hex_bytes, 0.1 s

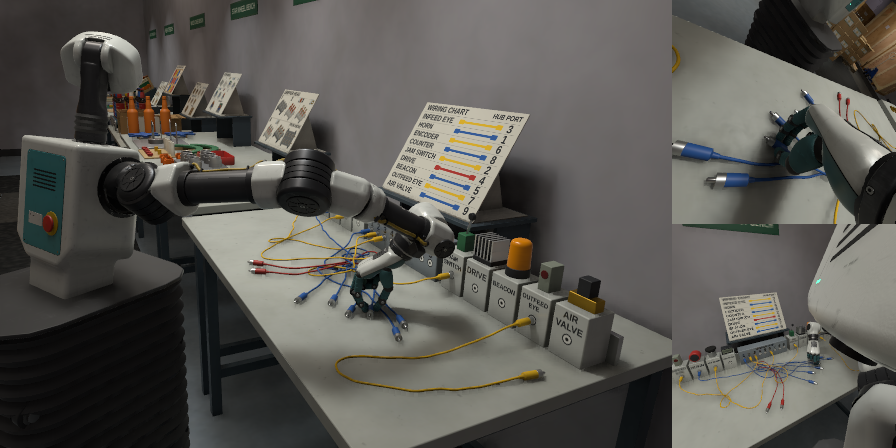R 94 505 1043, 0 100 0, -99 0 13, 9, tips 16 37 122, 23 61 124, 6 61 124, -10 40 64, -21 39 58. Base. Camera 522, 1 29 96, 100 -3 0

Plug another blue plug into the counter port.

800800800800800800CD57FC7E0806800800800800800800800800800800800800800800800
